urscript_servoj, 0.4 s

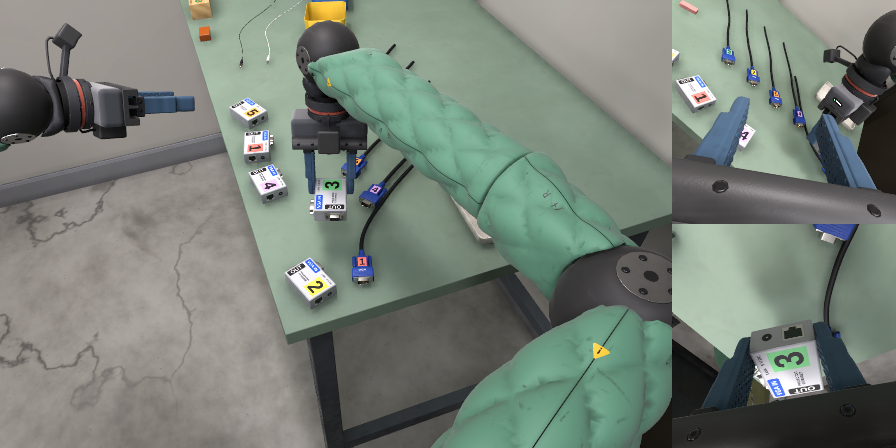R joints 88 17 -88 83 -83 99 36, 804 63 898, -20 -8 -98, 50 -86 -3, 49. L joints 43 64 -34 136 42 -58 -117, 711 259 1051, 86 -35 -37, -24 -92 31, 58. Torso joints 565. Camera 275 -311 1495, 56 39 -73, 53 -85 -5
servoj([1.5434, 0.2966, -1.5395, 1.4490, -1.4546, 1.7358, 0.6361]) # right
rq_move(141) # right
servoj([0.7578, 1.1130, -0.5853, 2.3714, 0.7292, -1.0157, -2.0441]) # left
rq_move(121) # left
set_torso([0.565])

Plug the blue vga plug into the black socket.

servoj([1.5303, 0.3853, -1.5039, 1.4934, -1.4350, 1.6676, 0.8911]) # right
rq_move(163) # right
servoj([0.7753, 1.0971, -0.5971, 2.3662, 0.7463, -1.0473, -2.0426]) # left
